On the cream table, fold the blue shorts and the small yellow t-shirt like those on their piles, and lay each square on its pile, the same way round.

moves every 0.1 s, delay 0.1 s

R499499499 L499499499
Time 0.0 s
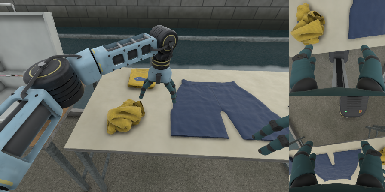C542 R582571287500600500402500519112t519434631i519566631m481566631r481434631e612512216 L513590354500600500598500480112t519566631i519434631m481434631r481566631e450546312 E512541

E490500
E466500
E432500
E399500
E375500
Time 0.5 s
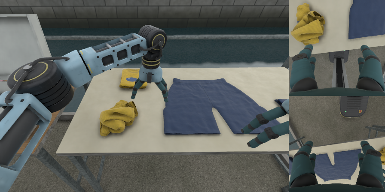C542 R572571299500600500400500504112t519434631i519566631m481566631r481434631e613512234 L494590354500600500600500495112t519566631i519434631m481434631r481566631e438546303 E503541

E368500
E378500
L499500498 E405500
E441500
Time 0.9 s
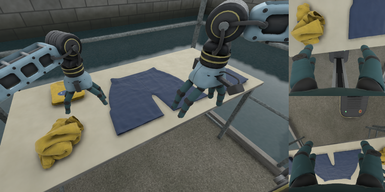C542 R533571324500600500409500459112t519434631i519566631m481566631r481434631e598512284 L438590338500600500591500541112t519566631i519434631m481434631r481566631e411546267 E476541

hold
hold
hold
hold
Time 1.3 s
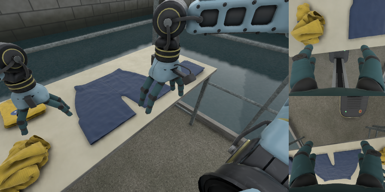C542 R513571329500600500419500441112t519434631i519566631m481566631r481434631e585512302 L417590323500600500581500558112t519566631i519434631m481434631r481566631e404546248 E465541

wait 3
R502500499500499501500
R505502502499496502500
R511505505499492505500e514515501
R516509508498486507500e521524501
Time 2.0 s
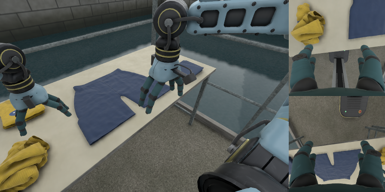C542 R514571329498600499421498439112t519434631i519566631m481566631r481434631e586513303 L417590323500600500581500559112t519566631i519434631m481434631r481566631e405546248 E464541

R518515508497480510500e527536502
R517522506496472513500e528548505
R510530502496464516500e525559509
R497537496497455519500e518570515
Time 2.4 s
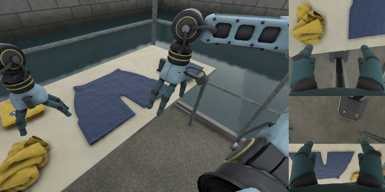C542 R519577332487599493439486422112t519434631i519566631m481566631r481434631e594525303 L417590323500600500581500559112t519566631i519434631m481434631r481566631e404546248 E464541

R481542486499445521500e505576523
R464543476502436523500e490580530
R448540464506427524500e472577537
R435534452510420525500e452571542
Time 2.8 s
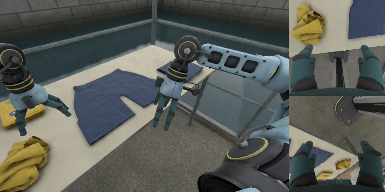C542 R512591328472593477503477403112t519434631i519566631m481566631r481434631e598549309 L416590323500600500581500559112t519566631i519434631m481434631r481566631e404546248 E464541

R428526441515413525500e437558544
R429519433519409524500e423540543
R436515429523408522500e415522538
R448512429525410519500e413503532
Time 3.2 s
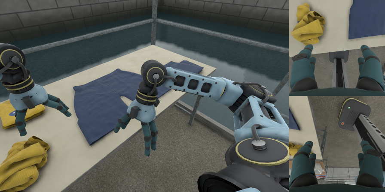C542 R489600308476590464587504451112t519434631i519566631m481566631r481434631e579570323 L417591323500600500581500559112t519566631i519434631m481434631r481566631e404546247 E464541

R461512434526413515500e415489524
R474513443526420510500e421479516
R484514455525428506500e429474508
R491514467523439503500e441473502
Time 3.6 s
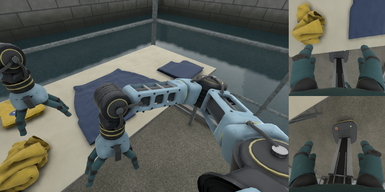C542 R476605287493597477584518550112t519434631i519566631m481566631r481434631e550569333 L417590323500600500581500559112t519566631i519434631m481434631r481566631e405546248 E464541

R496513477519450500500e455475500
R499510486515463499500e468480498
R501506492510476499500e479486497
hold
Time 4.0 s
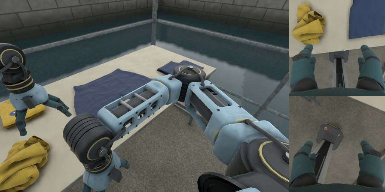C542 R475610280500600497542503591112t519434631i519566631m481566631r481434631e532561333 L417590323500600500581500559112t519566631i519434631m481434631r481566631e405546248 E464541

R501501498
R501500499
hold
hold
hold
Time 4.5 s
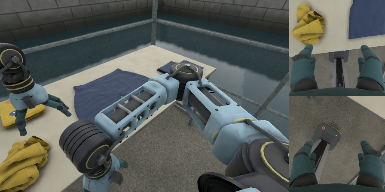C542 R475610280500600500536500593112t519434631i519566631m481566631r481434631e530559333 L417590323500600500581500559112t519566631i519434631m481434631r481566631e405546248 E464541

hold
hold
R501499498
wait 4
B503501497
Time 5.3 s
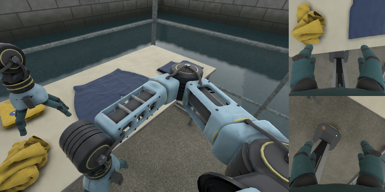C542 R475610280500600500537500593112t519434631i519566631m481566631r481434631e530559333 L417590323500600500581500559112t519566631i519434631m481434631r481566631e405546248 E464541

B510502490
B518504482
B526506475
B533508468
